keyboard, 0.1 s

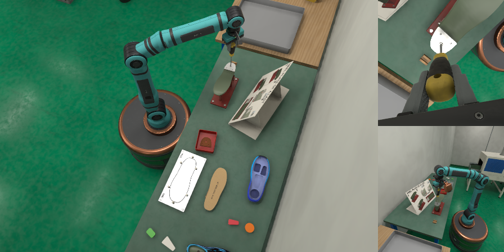R 127 1266 1081, -1 100 2, -86 0 -51, 31. Base. Camera 1588, -8 90 43, 100 9 0

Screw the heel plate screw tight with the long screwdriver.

> e11 x10
